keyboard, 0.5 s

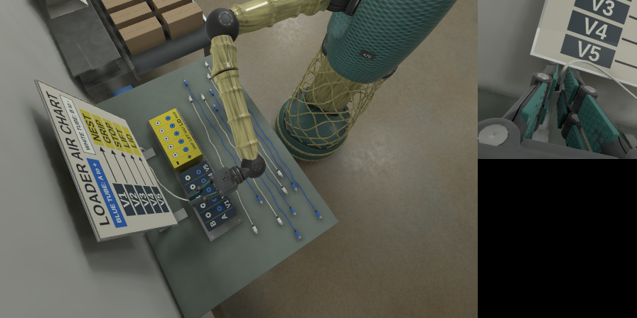R -116 798 147, -86 1 -51, -51 -1 86, 12. Base. Camera 1809, 4 94 34, 100 -4 0

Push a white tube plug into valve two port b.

> d23 f63 w6 x12
